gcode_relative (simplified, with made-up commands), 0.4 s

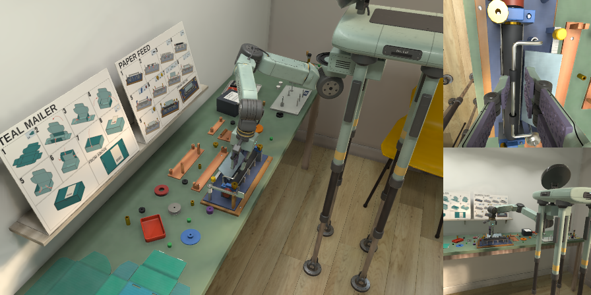R 417 498 897, 14 0 -99, 99 2 14, 21. Base. Camera -6 1540 1826, 34 -72 -61, -90 -43 0

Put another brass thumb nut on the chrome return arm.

G91 G1 X66.3 Y-66.5 Z17.4 A-1.7 B3.3 C20.6 S31.6
